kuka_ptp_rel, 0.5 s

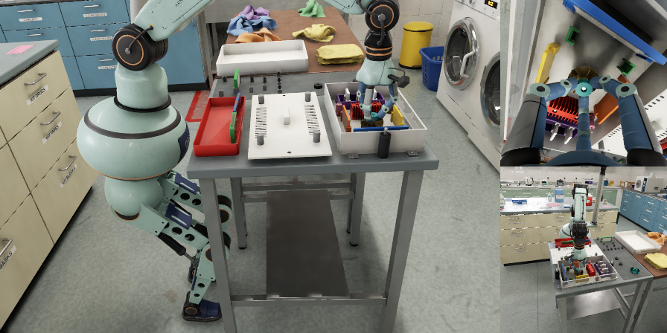R joints 17 40 69 3 61 167, 571 -175 45, 0 0 -100, -100 8 0, 24, tips 0 -19 147, 18 10 147, -17 10 147. Torso joints 202. Base. Camera 276 -1119 513, -3 84 -54, 100 -1 -7

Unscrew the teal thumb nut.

PTP_REL {A1 0.04, A2 0.03, A3 -0.09, A4 0.20, A5 0.20, A6 -61.29}
GRIP(6.4)
SET_thumb({thumb_x 0.0, thumb_y 7.1, thumb_z -4.0})
SET_index({index_x -15.2, index_y -9.8, index_z -7.7})
SET_middle({middle_x 10.3, middle_y -4.8, middle_z -5.7})
